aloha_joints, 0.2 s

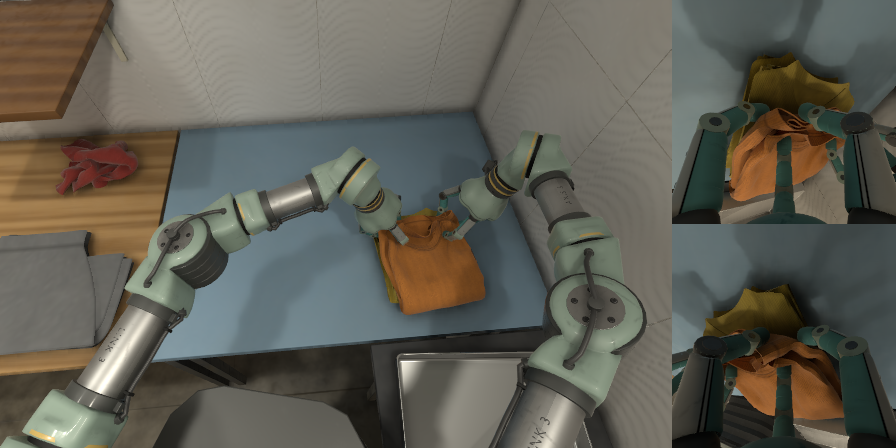R joints 104 33 -118 46 -79 100 -71, 632 -299 63, -3 33 -94, -68 -70 -22, 35, tips 0 -26 146, 22 12 146, -22 13 146. L joints 91 -6 -83 56 -116 85 19, 601 -174 62, 16 -39 -91, 93 -25 27, 36, tips 0 26 146, 22 -13 146, -22 -13 146. Torso joints 198. Base. Camera 199 -110 729, 51 8 -86, 14 -99 0
[1.582, -0.105, -1.442, 0.972, -2.018, 1.481, 0.327, 0.25, 0.000, 0.026, 0.146, 0.022, -0.013, 0.146, -0.022, -0.013, 0.146, 1.813, 0.572, -2.052, 0.801, -1.382, 1.746, -1.240, 0.24, 0.000, -0.026, 0.146, 0.022, 0.012, 0.146, -0.022, 0.013, 0.146, 0.198, 0.000, 0.000, 0.000]

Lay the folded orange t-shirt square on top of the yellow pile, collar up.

[1.618, -0.117, -1.502, 1.017, -2.093, 1.483, 0.397, 0.34, 0.000, 0.033, 0.146, 0.029, -0.016, 0.146, -0.029, -0.017, 0.146, 1.827, 0.634, -2.014, 0.936, -1.396, 1.595, -1.146, 0.33, 0.000, -0.033, 0.146, 0.029, 0.016, 0.146, -0.029, 0.017, 0.146, 0.198, 0.000, 0.000, 0.000]
